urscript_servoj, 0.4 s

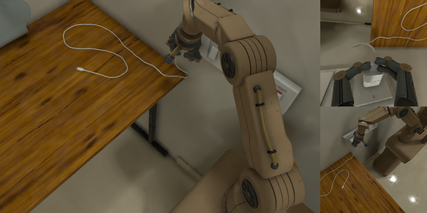R joints 28 44 73 -18 55 -48, 448 -214 202, 22 -17 -96, 97 16 20, 7, tips 0 -11 107, 10 7 108, -10 12 109. Torso joints 424. Camera 86 298 932, 34 -40 -85, -72 -69 4
servoj([0.4824, 0.7638, 1.2827, -0.3197, 0.9514, -0.8387])
rq_move(239)
set_thumb([0.000, -0.011, 0.107])
set_index([0.010, 0.007, 0.108])
set_middle([-0.010, 0.012, 0.109])
set_torso([0.424])

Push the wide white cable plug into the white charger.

servoj([0.4784, 0.7587, 1.2900, -0.3195, 0.9483, -0.8359])
rq_move(182)
set_thumb([0.000, -0.023, 0.108])
set_index([0.010, 0.023, 0.109])
set_middle([-0.010, 0.022, 0.109])
